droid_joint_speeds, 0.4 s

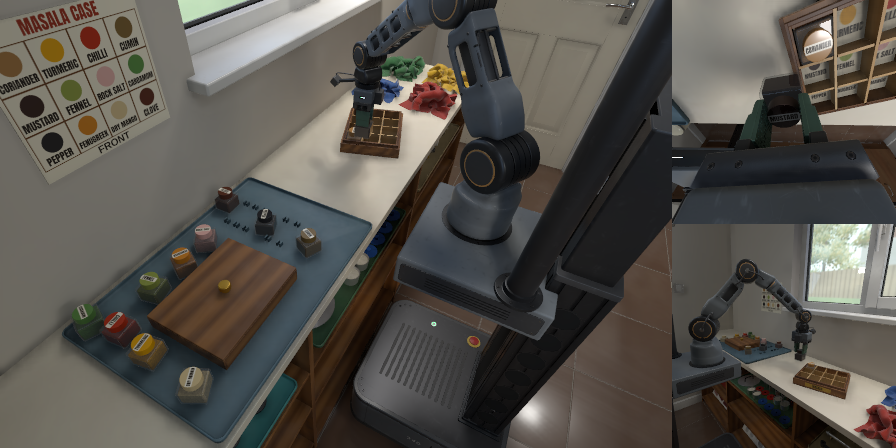R joints 31 30 100 1 50 -42, 464 -239 138, 0 1 -100, 19 -98 -1, 35. Torso joints 541. Base. Camera 46 734 703, 33 -64 -69, -88 -48 2

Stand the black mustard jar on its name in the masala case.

[0.22, 0.22, -0.29, 0.01, 0.09, -0.49, 0.72, 0.000, 0.000, 0.000, 0.000]
